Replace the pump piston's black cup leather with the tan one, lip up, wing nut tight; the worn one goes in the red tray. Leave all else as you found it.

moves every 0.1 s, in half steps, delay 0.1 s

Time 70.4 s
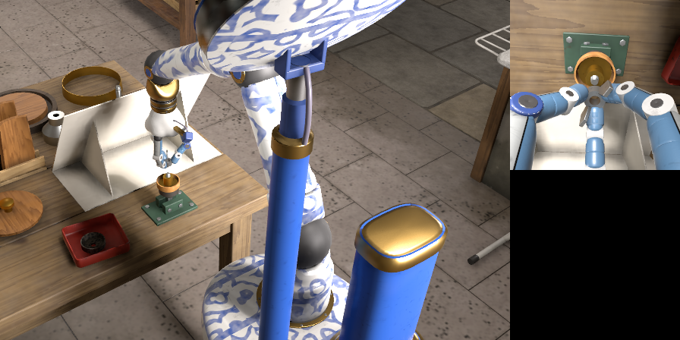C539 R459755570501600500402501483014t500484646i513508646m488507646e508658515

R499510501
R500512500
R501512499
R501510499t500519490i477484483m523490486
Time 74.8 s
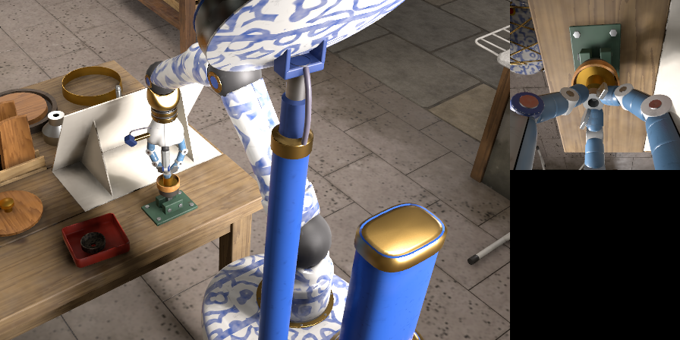C539 R458762570500600497493503600014t500484646i511507646m486508647e499661513

Rt501519490
Rt501519490
Rt501519490
Rt501519490
Rt501519489
R500500500t501511495i486495493m513490492
Rt500501500i499499500m501499500
Rt500499500i501500500m499500500
Rt500499500i501501500m499500500
Rt500498499i501501499m499500499
Rt500498499i502502499m498501499
Rt500492499i508505499m492504499
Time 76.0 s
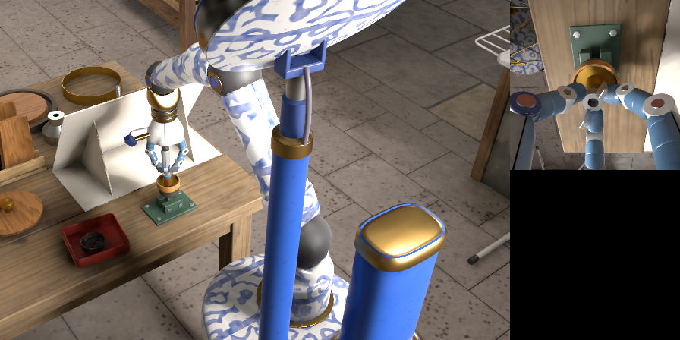C539 R458762570500600497492503600019t500481646i513508646m484509647e499661513

Rt500487500i513507500m486508499
Rt500483501i517509501m484509500
Ri514507501m488507500
Rm494504500
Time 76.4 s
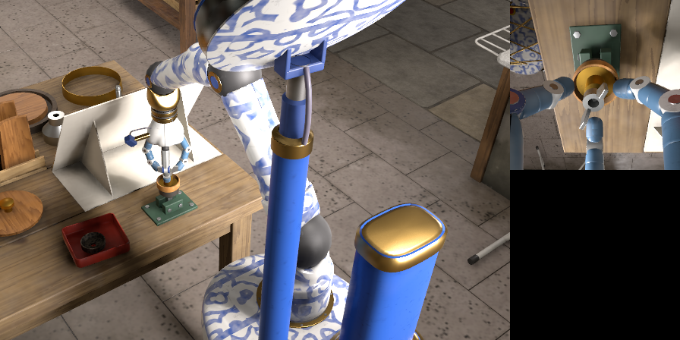C539 R458762570500600496492503600049t500467647i526516646m471516646e499661513

hold
hold
hold
R501496501503500500500
R503490503506498500500
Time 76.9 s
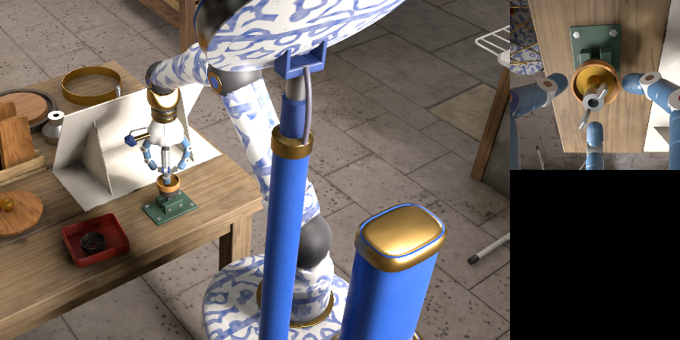C539 R458762570500600497492503600060t500462647i532519646m467519646e499661513

R504488507506498500500
R500492514
R492496517
R476500514500498500500
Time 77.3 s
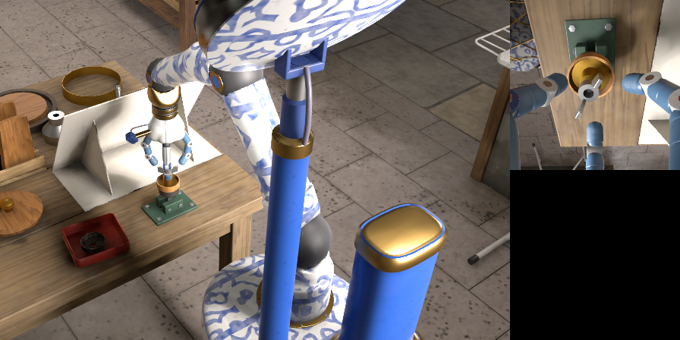C539 R459760572500600500492500600060t500462647i533519646m467519646e499660512

R468500517500496500500
R467500529500496500500
R480500542
R500500547501496501500
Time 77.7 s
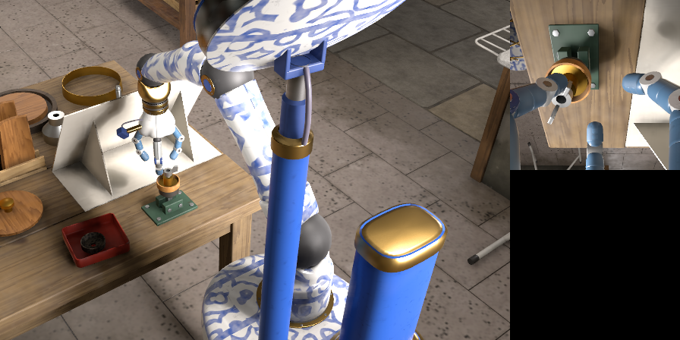C539 R452760577500600499489501599061t500461647i533519646m467519646e495664516

R518500542501496501500t500502499
R535500530501496501500t500503499
R546500510500496500500t500504499
R548500487500496500500t500504499
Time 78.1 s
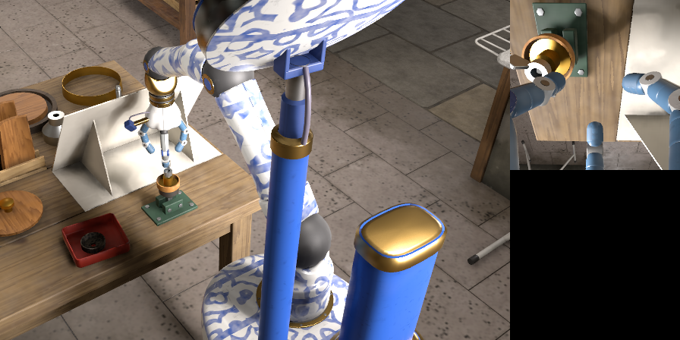C539 R457760585500600500487500599061t500461647i533519646m467519646e496667521

R537500469500496500500
R518500454500496500500t500499500
R496500452500494500500
R475500457t500496501
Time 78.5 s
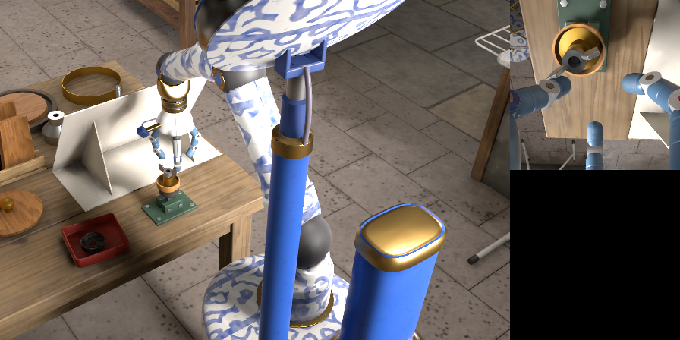C539 R463761578499600500484500599057t500466645i533519646m467519646e501662516

R458500474499496499500t500495501
R450500495499496499500t500495501
R454502517500496500500t500496501
R466502534
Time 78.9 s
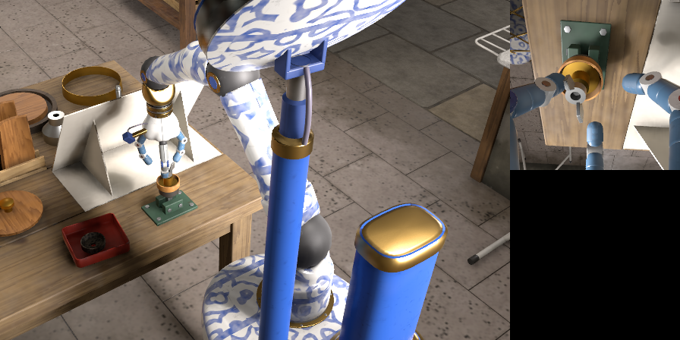C539 R454761574500600499480501598061t500461647i533519646m467519646e498662514

R485500546500498500500
R507500548501496501500t500502500
R527500539501496501500t500504499
R542500523501496501500t500505499
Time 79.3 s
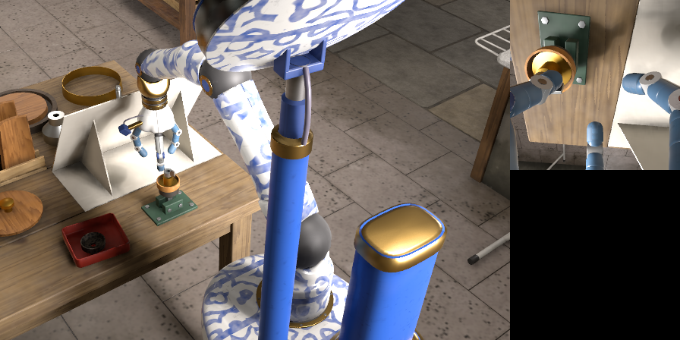C539 R453761583500600499478501598063t500457647i533519646m467519646e495667520

R550500503500496500500t500506499
R547500479500496500500t500505499
R531500461500496500500t500501500
R508500450501496499500
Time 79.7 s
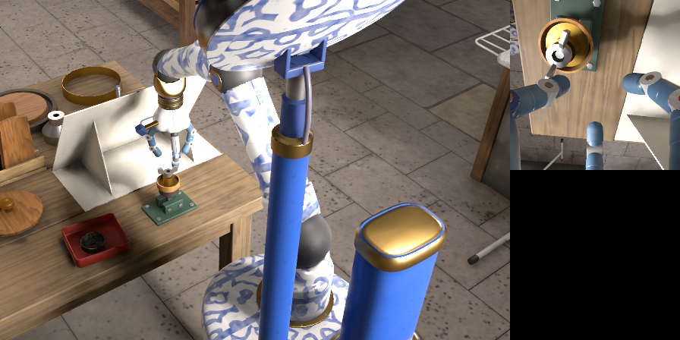C539 R462761582499600500475500597058t500466646i533519646m467519646e499664519

R486500454501496499500t500497501
R466500463499496499500t500496501
R454500482499496499500t500495501
R449500504500496500500t500495501
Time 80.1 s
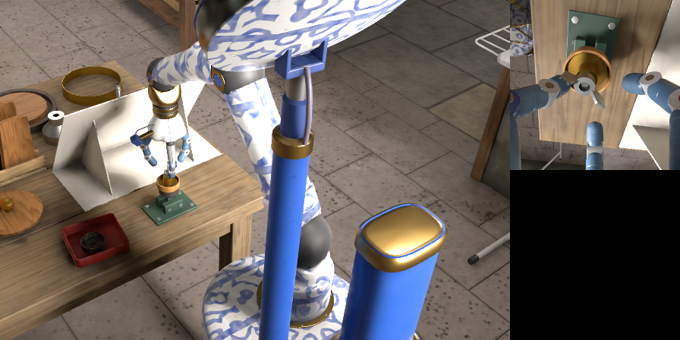C539 R458761573500600500472500596058t500465646i533519646m467519646e500661514

R458500524500496500500
R474502542499496501500
R494502547500496503500
R516500545501496501500t500503500
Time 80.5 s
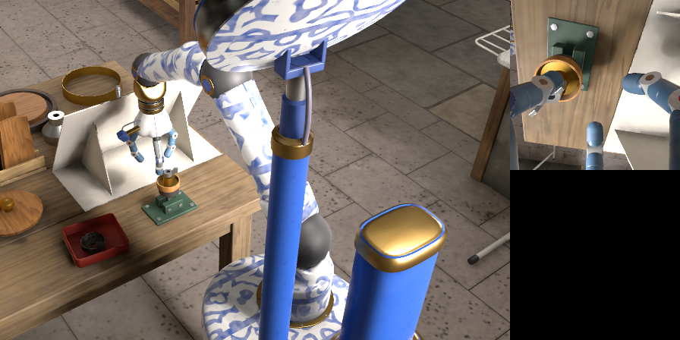C539 R450761579500600499469501595063t500458647i533519646m467519646e495666518

R534500531t500505499
R546500515500498500500t500506499
R548500493500496500500t500505499
R541500470500494500500
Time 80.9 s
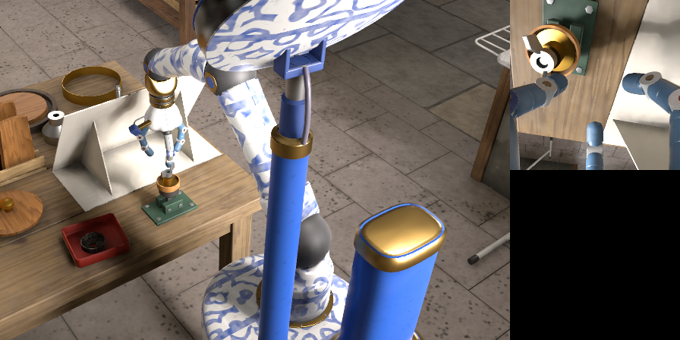C539 R457761584500600499467501595059t500464646i533519646m467519646e497667522

R523500455
R500500450500496500500t500497501
R477500457500496500500t500496501
R459500470500496500500t500495501
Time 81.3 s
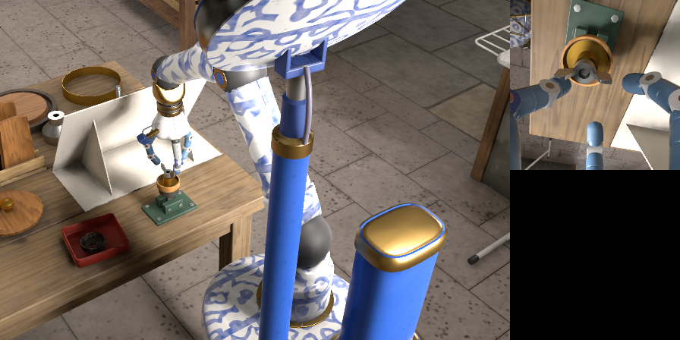C539 R460761575500600500464500593058t500466646i533519646m467519646e501661516

R452500490500496500500
R452500513500496500500t500497500
R464500532500496500500t500499500
R482500546500496500500t500501500
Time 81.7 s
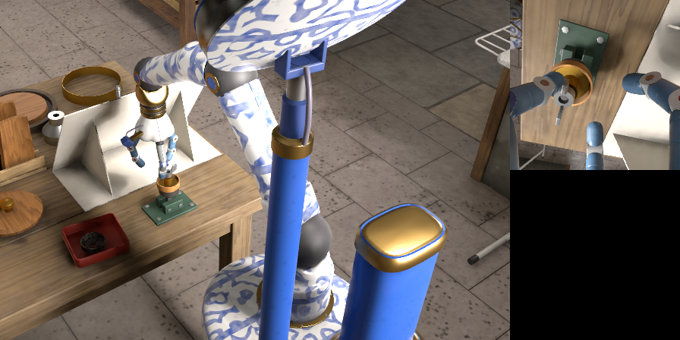C539 R451761575500600500461500592062t500459647i533519646m467519646e497664516

R503500547t500503500
R525500540501498501500t500505499
R542500526501496501500t500506499
R548500504500494500500t500506499
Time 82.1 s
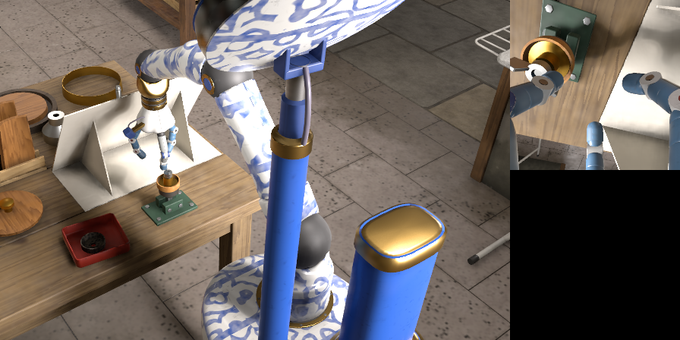C539 R453761583500600500459500591062t500460647i533519646m467519646e496668522

R546500483
R533500462500496500500
R514500453500496500500
R490500452500496500500t500496501
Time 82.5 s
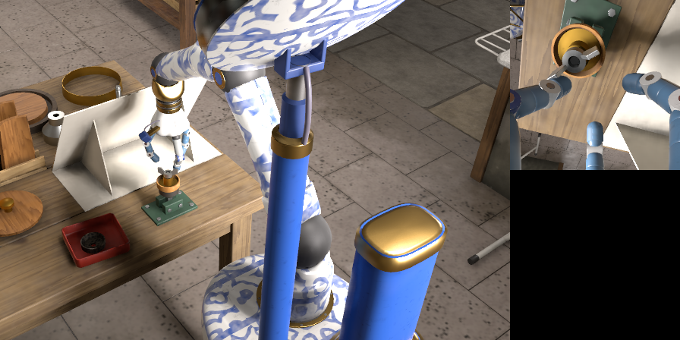C539 R461762579500600500456500590057t500467646i533519646m467519646e501663519

R469500463500496500500t500495501
R454500479499496499500t500495501
R452500499499496499500t500495501
R455502521500496500500
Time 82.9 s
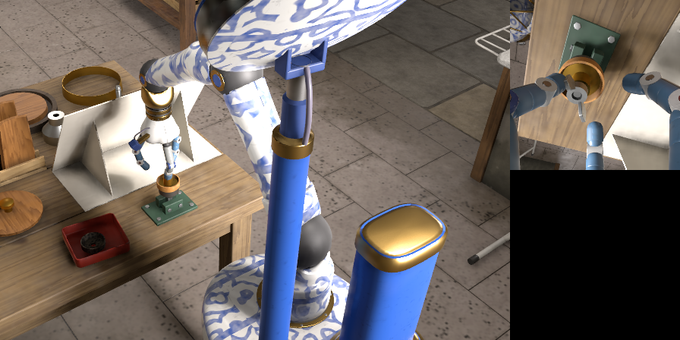C539 R454762572500600500453500588061t500461647i533519646m467519646e499662515

R470500538
R492500547501496501500t500502499
R511500546501496501500t500504499
R532502536500496500500t500506499
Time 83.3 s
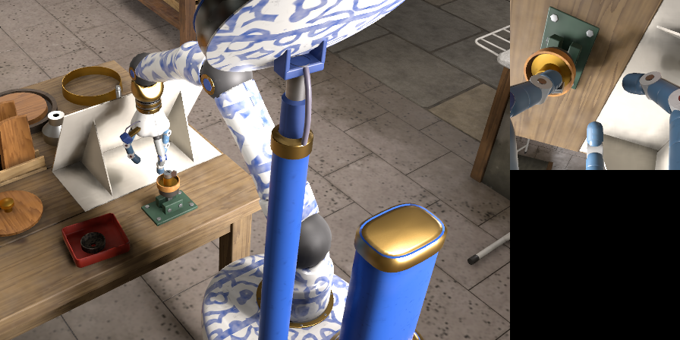C539 R449762580500600500451500587064t500456647i533519646m467519646e495667520

R544500517t500507499
R551500496501496501500
R542500473501496501500t500502500
R524500457500496500500t500499500
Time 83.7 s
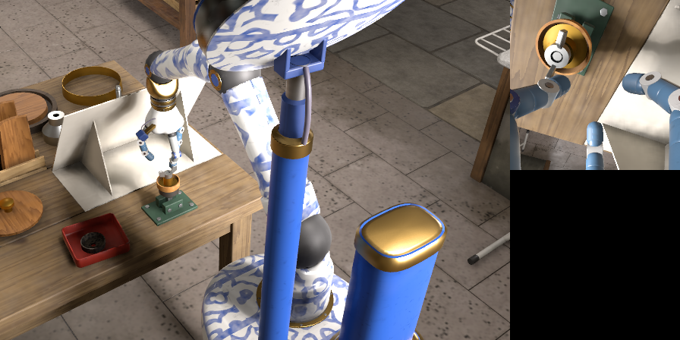C539 R458762582499600500449500586058t500466646i533519646m467519646e499666522

R506500453499496499500t500497501
R490500458499496499500t500495501
R481500471t500495501
R481498482500498500500t500495501
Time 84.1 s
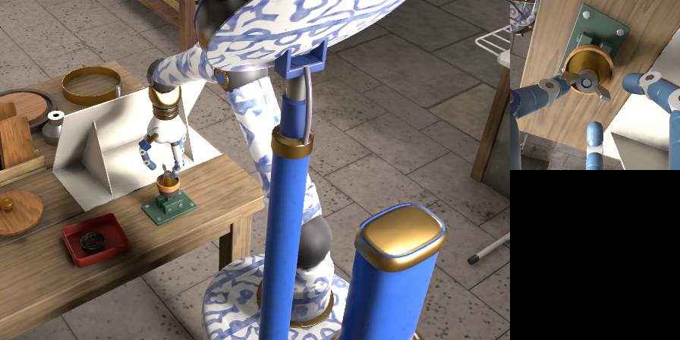C539 R458762573500600500446500584058t500465646i533519646m467519646e502661516

R493502488t500496501
R511510485
R518512487
Rt500501499
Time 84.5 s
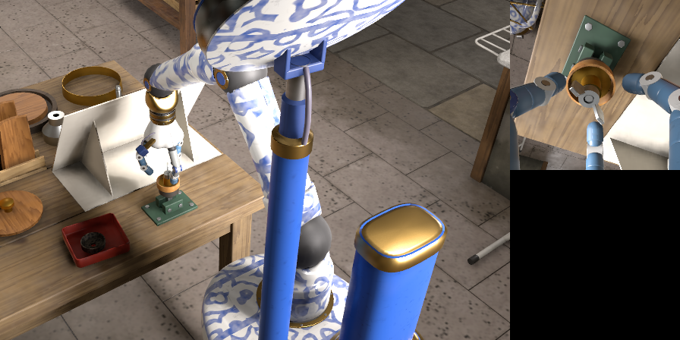C539 R458763570500600500446500584061t500460647i533519646m467519646e501660515

R504502498
hold
Rt500501500
R501500501500496500500t500504500i496498500m504498500
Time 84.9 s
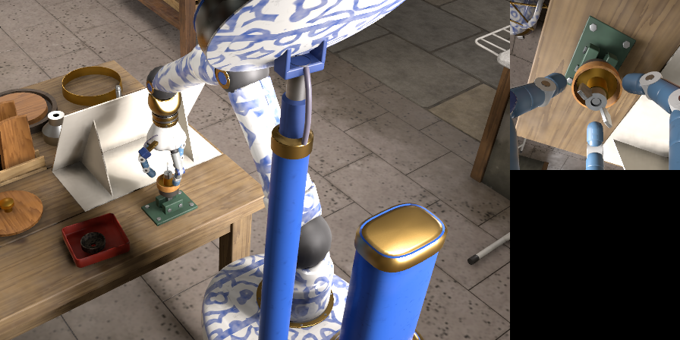C539 R459764569500600500446500584060t500462646i533519646m467519646e502660514

R500502503500488500500t500510500i491495500m509495500
R499502501500484500500t500511500i490494500m510494500
Rt500511500i490494500m510494500
R500500500t500511500i490494500m510494500
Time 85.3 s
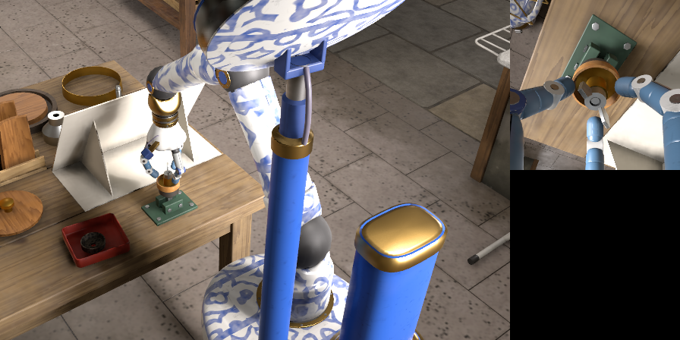C539 R459764570500600500439500579042t500471646i525514647m475515646e502660515

Rt500511500i490494500m510494500
Rt500505498i493496497m507496497
Rt500501500i499499500m501499500
Rt500501500i499499500m501499500
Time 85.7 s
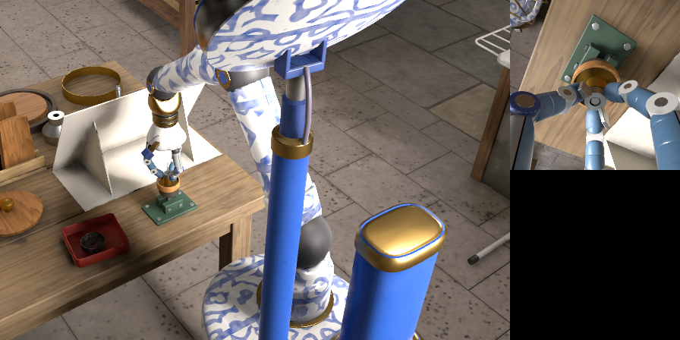C539 R459764570500600500439500579020t500482646i516509646m485509645e502660515

Rt500509497i488493494m511494495
Rt500515493i480489489m519489489
Rt500512494i483490490m516491491
R501498499500512500500t500514493i481488488m517491489
R501498499500538500500t500516491i478486485m520489487
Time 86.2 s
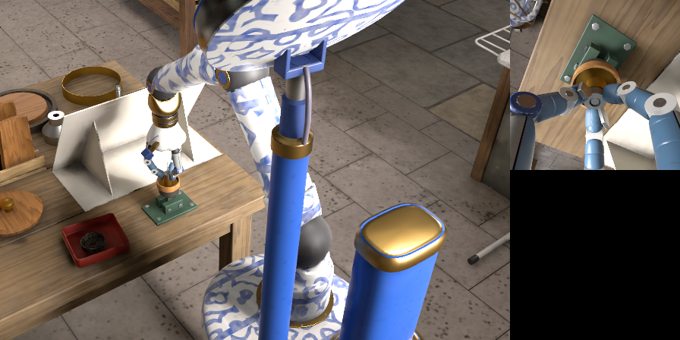C539 R459765570500600500439500579015t500484645i514508646m487507645e502660515

R500498500501558499500t500517491i477486484m521488486
R500498500501566499500t500520489i474484481m523486483
R500498500500568500500t500517491i476486484m519487487
R499498499500566500500
